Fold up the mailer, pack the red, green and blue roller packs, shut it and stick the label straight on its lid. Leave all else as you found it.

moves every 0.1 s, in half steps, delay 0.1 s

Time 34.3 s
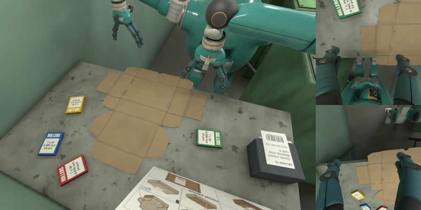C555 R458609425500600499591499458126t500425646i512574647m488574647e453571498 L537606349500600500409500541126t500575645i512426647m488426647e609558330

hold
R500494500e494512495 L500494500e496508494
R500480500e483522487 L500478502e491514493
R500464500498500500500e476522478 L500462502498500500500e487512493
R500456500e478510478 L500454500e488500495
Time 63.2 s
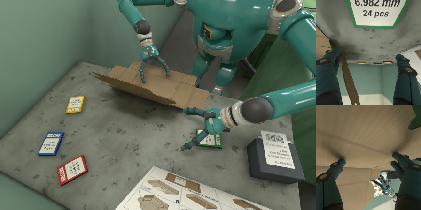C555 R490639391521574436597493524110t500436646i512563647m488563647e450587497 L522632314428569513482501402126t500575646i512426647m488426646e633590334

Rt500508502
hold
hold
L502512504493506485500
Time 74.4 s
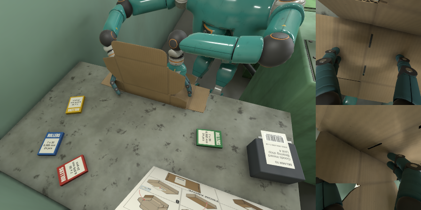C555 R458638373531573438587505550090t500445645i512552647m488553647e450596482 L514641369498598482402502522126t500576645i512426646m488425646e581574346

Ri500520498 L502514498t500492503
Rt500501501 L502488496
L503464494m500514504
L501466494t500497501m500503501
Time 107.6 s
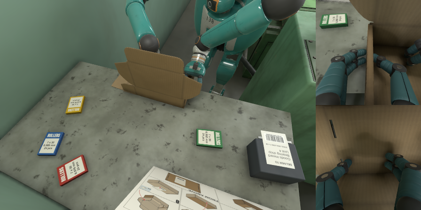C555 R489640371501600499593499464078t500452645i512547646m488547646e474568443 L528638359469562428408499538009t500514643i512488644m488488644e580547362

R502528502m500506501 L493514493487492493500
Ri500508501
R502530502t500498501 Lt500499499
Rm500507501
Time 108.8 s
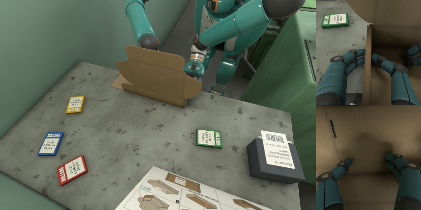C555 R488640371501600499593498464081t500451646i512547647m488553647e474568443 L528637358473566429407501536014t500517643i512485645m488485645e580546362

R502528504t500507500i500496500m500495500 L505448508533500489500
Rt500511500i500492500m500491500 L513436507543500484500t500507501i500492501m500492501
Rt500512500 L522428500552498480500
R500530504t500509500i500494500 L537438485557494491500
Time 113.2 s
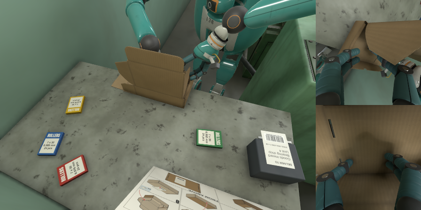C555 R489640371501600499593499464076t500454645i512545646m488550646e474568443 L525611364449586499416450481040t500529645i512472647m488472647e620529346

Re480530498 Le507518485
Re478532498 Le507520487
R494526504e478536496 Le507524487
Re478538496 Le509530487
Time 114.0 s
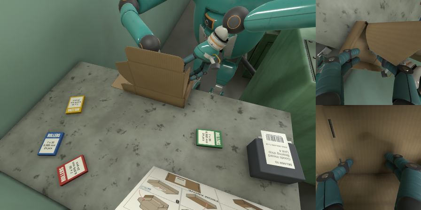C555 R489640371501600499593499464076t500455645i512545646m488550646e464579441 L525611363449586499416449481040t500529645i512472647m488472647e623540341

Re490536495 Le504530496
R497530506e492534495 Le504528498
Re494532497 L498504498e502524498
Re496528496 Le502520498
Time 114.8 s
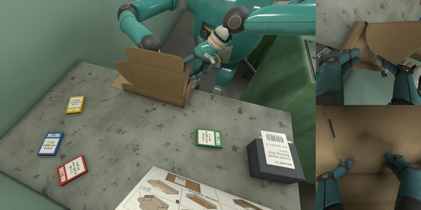C555 R489640371501600498593499464076t500455645i512545646m488551646e460588440 L525611364449586499416449481040t500529645i512472647m488472647e625550339

hold
hold
hold
L500504498 B500500499
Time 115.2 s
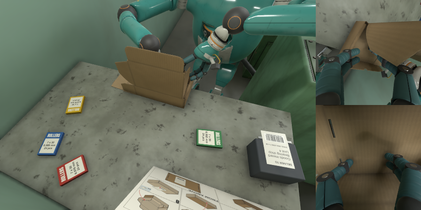C555 R489640371501600498593499464076t500455645i512545646m488551646e460588440 L525611363449586499416449481040t500529645i512472647m488472647e625550339

R502532504504498502500 L504504500502498500500 B502501496
R508532503504496502500 L510502501502496500500 B504503492
R512532501504496502500 L514502499500496498500 B505505487
R516532499504494502500 L520504498500494498500 B506506484
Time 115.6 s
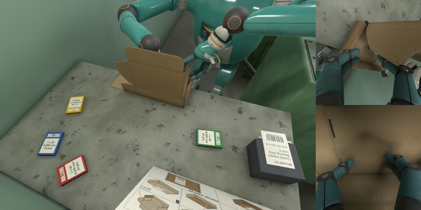C555 R489640371501600498593499464076t500455645i512545646m488551646e461588440 L525611364449586499416449481040t500529645i512472647m488472647e624550338

R520532498504492502500 L522504500500492500500 B507507481
R522532498504492502500 L524504502500492500500 B508507480
R522532498504492502500 L524502502500492500500 B509507480
R520532500504492502500 L522502502500492500500 B509507480
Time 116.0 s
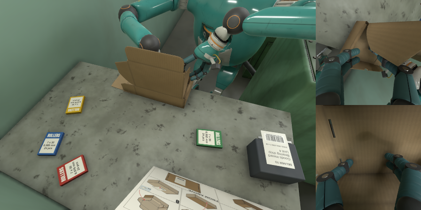C555 R489640371501600499593499464076t500455645i512545646m488551646e461588441 L526611363449586499416449481040t500529645i512472647m488472647e622550332

R518532499504492504500 L520502500500492500500 B508507482
R514532499504494504500 L518504500502494498500 B506506484
R510532501504496502500 L514502501502496498500 B504504488
R506532501 L508502499 B503503492
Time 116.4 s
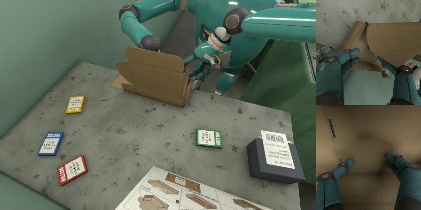C555 R489640371501600499593499464076t500455645i512546646m488551646e462589441 L525611363449586499416450481040t500529645i512472647m488472647e619550326

L502502500500498500500
hold
hold
hold
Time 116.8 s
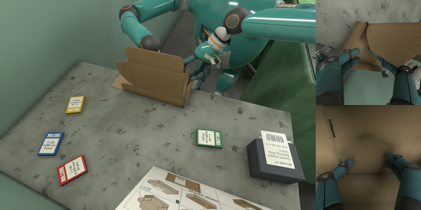C555 R489640371501600499593499464076t500455645i512545646m488551646e462589441 L526611363449586499416450481040t500529645i512472647m488472647e618550325

hold
R500506504504496504500 L494500502501498494500
R504478506504492504500 L491500509501496488500t500503500i500497500m500497500
R510442503502488502500t500497500m500497500 L489498517501494484500
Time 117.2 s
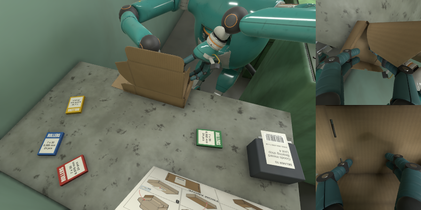C555 R489640371500600500594500466079t500453645i512547646m488550646e462588440 L525611364452588499414452480040t500530645i512472647m488472647e617549325

R512414503500484502500t500495500i500504500m500501500 L492496521502492480500t500502500i500497500
R503416514498470502500t500496500i500503500 L488498521502492478500
R490430527498456500500e488454525 L484502519502492478500t500503500i500496500m500496500
R477456538498444500500e480466544 L477506516502492480500
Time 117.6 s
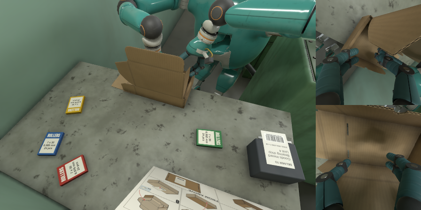C555 R491623374499600499599501484084t500449645i512550647m488550647e462581440 L523611368465594498410466475046t500532645i512469647m488469647e606546328

R470478545496438502500t500497500i500503500m500503500 L473510514502492480500t500503500
R468492547496436502500 L471514512502494482500
R468494549496436500500i500503500 L471514508503494484500t500503500i500497500m500497500
R472496550496436502500 L472514506503492484500i500497500
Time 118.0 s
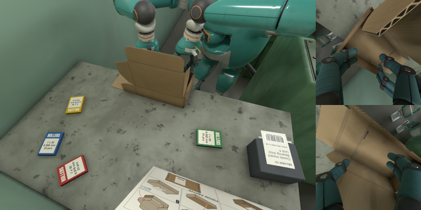C555 R484618383499600495596503529089t500446646i512552647m488552647e457576451 L517613371479598498407480469052t500535645i512466647m488466647e593545332

R478498554496436504500t500497500i500503500m500503500 L470514506503494484500
R483500560494436504500i500503500 L471518508503494484500
R485504565494436504500m500503500 L471522508503494484500t500503500i500497500m500497500
R486506571494436504500 L472528506501494486500
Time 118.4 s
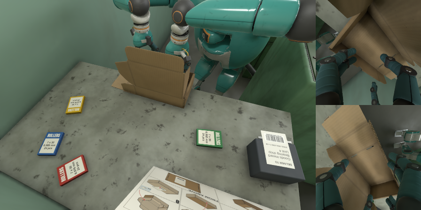C555 R480617395499600490571508570094t500444646i512555647m488555647e453576466 L511616372492600499407492464056t500537645i512464647m488464647e582547336

R484508576495436506500t500497500i500503500m500503500 L478534504501494488500
R479510580495436506500t500495500i500504500m500504500 L486542503501496492500
R475514584495436506500t500496500 L492548503e480518506
R469516583495436506500 L496550500
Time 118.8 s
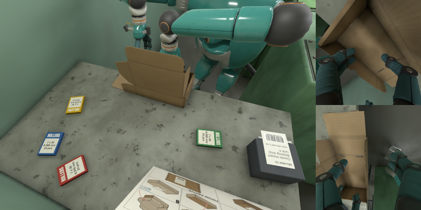C555 R476619412499599485530515594101t500440646i512558647m488558647e452576487 L507624373500600501408500461061t500540645i512462647m488461647e573551339

R464522577495436508500 L500548500
R465540563493438509500i500501500 L502550500
R472558549493442509500 L500550498500500500500
R482564530495452508500 L500544500
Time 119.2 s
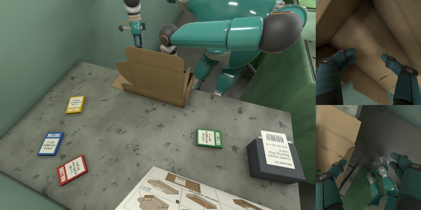C555 R468626427501598479483520596103t500439646i512560647m488559647e460569511 L507635373500600500408500461061t500540645i512461647m488461647e571556339

R493558515497466508500 L500534500
R498534504497482506500 L500518500
R500512502498494502500
L500502500
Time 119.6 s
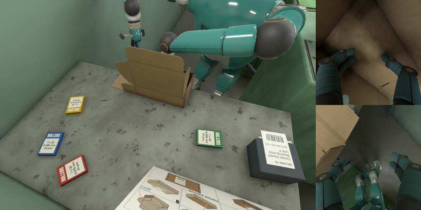C555 R467636430500597477462521590104t500439646i512560647m488559647e463567517 L507641373500600500408500461061t500540645i512461647m488461647e569559338

hold
hold
hold
hold
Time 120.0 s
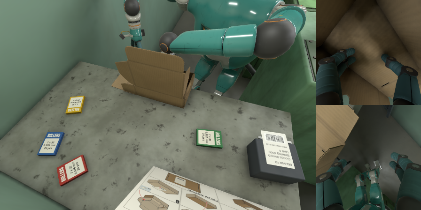C555 R467636430500597477462521590104t500439646i512560647m488559647e463567517 L507641373500600500408500461061t500540645i512461647m488461647e569560338

R500498498
hold
Li500499500
hold
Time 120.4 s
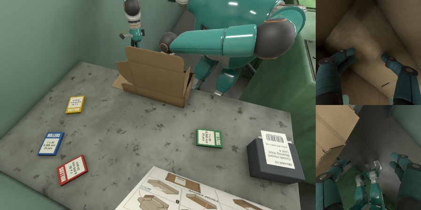C555 R467636430500597477462521590104t500439646i512560647m488559647e463567517 L507641373500600500408500461061t500540645i512461647m488461647e569560338

Lm500499500
hold
L500508500
L500514500
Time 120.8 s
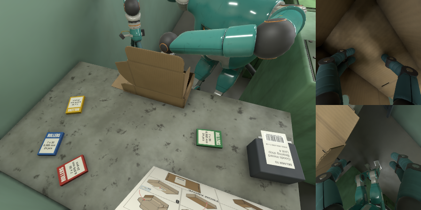C555 R467636430500597477462521590104t500439646i512560647m488559647e463567517 L507641373500600500408500461062t500540645i512461646m488461647e569560338

R498500500 L500518500
L500522500
L500524500
hold
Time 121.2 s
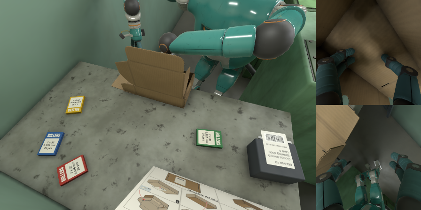C555 R467635430500597477462521590104t500439646i512560647m488559647e463567517 L507641373501600501408501461062t500539645i512461646m488461646e569560338

Lt500501501
Li500500502
Lm500500502
Lt500502501
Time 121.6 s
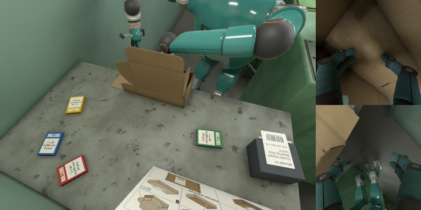C555 R467635430500597477462521590104t500439646i512560647m488559647e463567517 L507641373500600500408501461062t500539645i512460646m488460646e569560339

R498500496 L500526500
R496498478
R491494459502498498500e475530460 Lm500501501
R483496443504498498500e467540443
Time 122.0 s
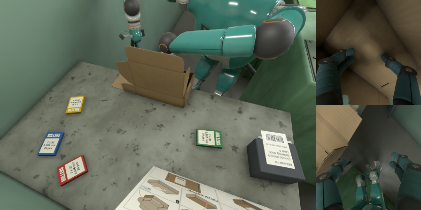C555 R466635427500597477462521590104t500439646i512560647m488559647e462569516 L507641373501600501408501461061t500539646i512461646m488461646e569560339

R480498431504498496500e466546431 Lt500503500
R492500426503498492500e470544426
R508502427503496486500
R529504437505496484500 Li500500502
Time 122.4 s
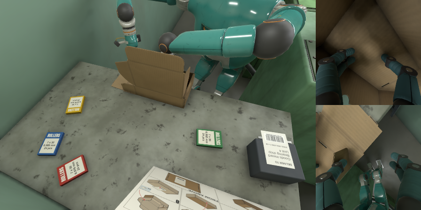C555 R465634413506598480461521590102t500440646i512560647m488559647e455578501 L507641373501600501408501461062t500539645i512461646m488461646e569560339

R546504450506494481500
R557502467511494483500
R563500485515494487500t500498500 Lt500503501
R556500499517494491500t500497499 Lt500504501
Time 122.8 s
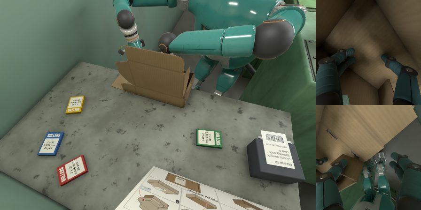C555 R476635404520597486460521590102t500440646i512560647m488559647e452585486 L507641373501600501408501461062t500539645i512461647m488461647e569560339

R543500508515494493500
R523500508 Li500501501m500501501
hold
hold
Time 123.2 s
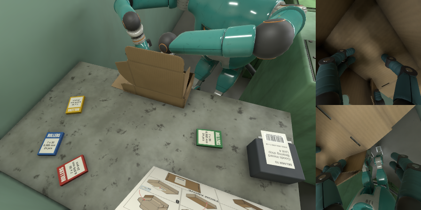C555 R484635406524597495458515590105t500437645i512560647m488559647e452586480 L507641373501600500408501461062t500540646i512461647m488461647e569560339

R496502494t500501500 Li500500501
R490500479498502502500
R481498459497502506500
R463496447497502510500t500501501 Lt500504500
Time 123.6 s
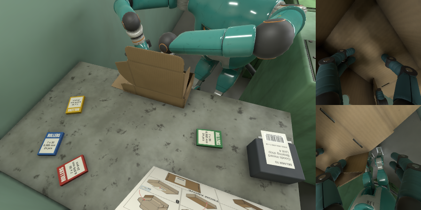C555 R483634403523597494459515590105t500438645i512560647m488559647e452586479 L507641373501600501408501461062t500540646i512461647m488461647e569560339

R445496444497502512500
R424494460497502514500
R408494484499502516500
R400494502503502514500
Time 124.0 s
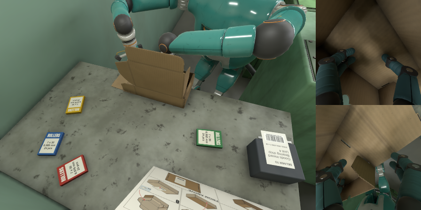C555 R469633394514599492459513590104t500439646i512560647m488559647e452586471 L507641373501600501408501461062t500541645i512461647m488461647e569560339

R398494508505500510500
R398494507507500507500e500482498
R404496500507500507500
R417496471505500508500
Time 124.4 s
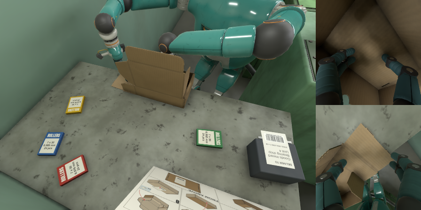C555 R448631395507600496459506591104t500439646i512560647m488559647e452583471 L507641373501600501408501461063t500541645i512461647m488461647e569560339

R435498437502500506500 Lm500500501
R472504424
R508506427500498500500
R540508454498498498500 Lt500502501
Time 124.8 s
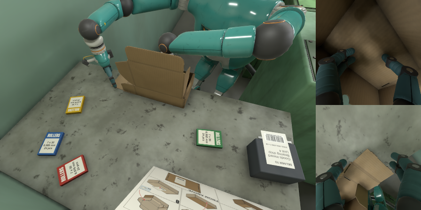C555 R438631383505600498458504591104t500439646i512560647m488559647e455583457 L507641373501600501408501461063t500541645i512461647m488461647e569561339

R557510487496498496500
R552508526496498494500
R540502549498498494500
R521500538500500496500
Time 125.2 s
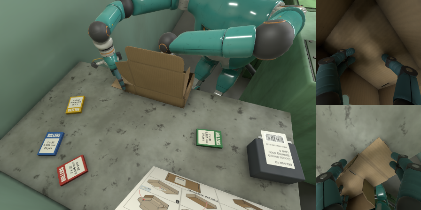C555 R448632383507600496457507590104t500439646i512560647m488559647e455584456 L507641373501600501408501461063t500540646i512461647m488461647e569560339

hold
Lt500502500
hold
R498502500
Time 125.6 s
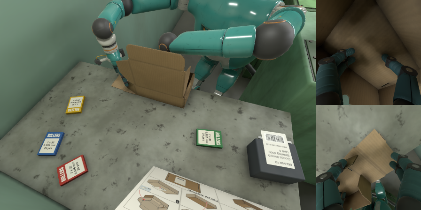C555 R450632387508600496457507590104t500438646i512560647m488559647e454585462 L507641373501600501408501461063t500540646i512461647m488461647e569560338

hold
R511502509500500498500t500501499 Lm500501501
R534502527498500494500
R557504531495500490500
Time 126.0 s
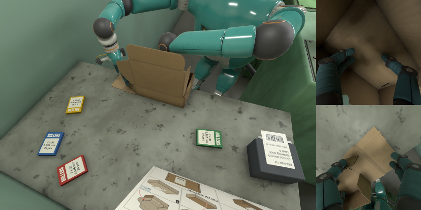C555 R452632388509599496457508590103t500439645i512560647m488559647e453585463 L507641373501600501408501461063t500540646i512461647m488461647e569561339

R570504516495500492500
R572506492498502498500
R568506470497504508500
R557506457497504514500
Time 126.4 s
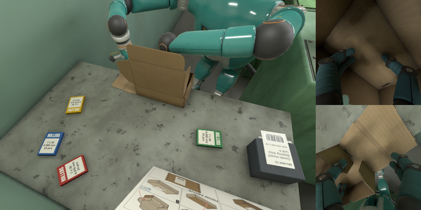C555 R467633390511599492459512591103t500440645i512560647m488559647e453586468 L507641373501600501408501461063t500540646i512461647m488461647e569561338

R538504455497502514500t500499501
R521504464499502510500t500498501
R506502481
Li500501501
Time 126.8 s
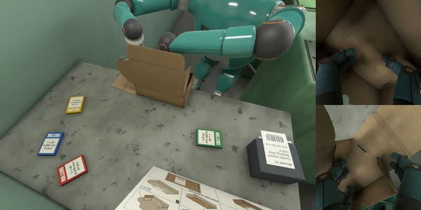C555 R475633382502600491460509591103t500439646i512560647m488559647e455586459 L507641373501600501408501461063t500540645i512461647m488461647e569561339

hold
R499502510498498498500 Lt500501500
R502500528496498496500
R500490546494496497500
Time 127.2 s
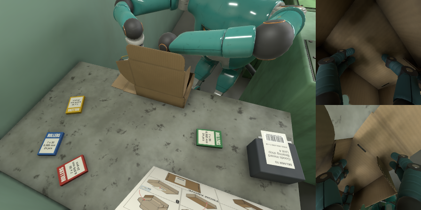C555 R475633383503599490459510591104t500439646i512560647m488559647e454586459 L507641373501600501408501461063t500540645i512461647m488461647e569561339

R495476555494492497500t500499499
R474464552494486500500
R444460545491476513500t500500499
R427468540488466525500t500501500
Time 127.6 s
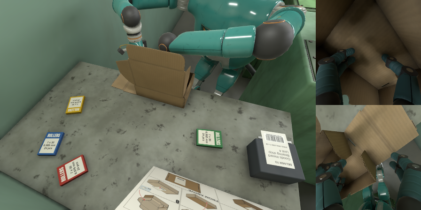C555 R472627394503599484452515586104t500438645i512560647m488559647e452584472 L507641373501600501408501461063t500540645i512461647m488461647e569561339

R423484539489456533500e503472578 Lm500502501
R433498534489448537500
R450506528491444539500
R466510525495442537500
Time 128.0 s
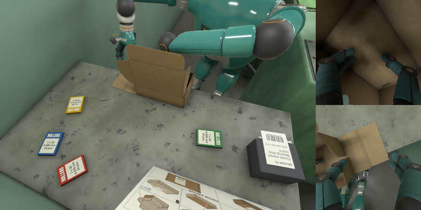C555 R456624402485595474423505563103t500439645i512560647m488559647e452578489 L507641373501600501408501461063t500541645i512461646m488461647e569560339

R474508524495440537500
R483516532491444537500
R500526542485450537500 L502528500
R512538547479462534500 Lt500500501
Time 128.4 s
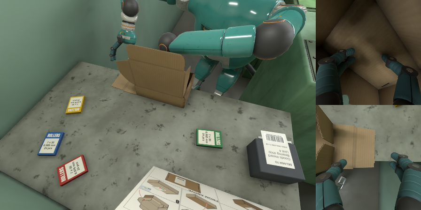C555 R452626409472587459405482526103t500439645i512560647m488559647e456575503 L507641373501600501408501461063t500541645i512461646m488461647e569560339

R520550543474476526500 Li500501501
R521558532471484516500
R513562515473488508500
R504558502478494502500
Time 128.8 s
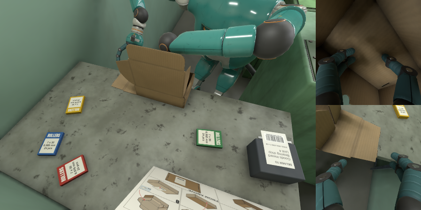C555 R456636417466572439406468514103t500439645i512560647m488559647e464567520 L507641373501600501408501461062t500541646i512461646m488461647e569560339

R498536496486498499500
hold
hold
R498500498
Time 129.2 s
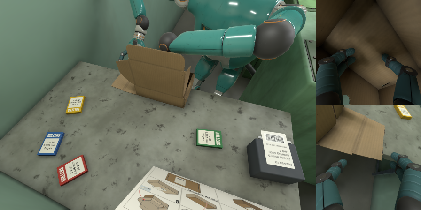C555 R456642417467566432406469515103t500439645i512560647m488559647e464569521 L507641373501600501408501461062t500541646i512461646m488461646e569560338

Lt500499500m500501501
hold
hold
hold
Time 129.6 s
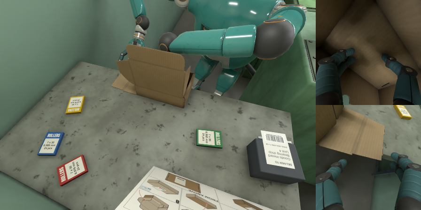C555 R456642416467566433406469515103t500439645i512560647m488559647e464569521 L507641373501600501408501461062t500541646i512461646m488461646e569560339

hold
R498502498 Lt500499500
hold
hold
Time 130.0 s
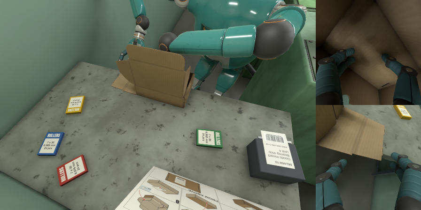C555 R456642416467566433406469515103t500439645i512560647m488559647e464569521 L507641373501600501408501461062t500541646i512461646m488461646e569560339

R493504485
R488502471
R485496465
R483486467502498498500
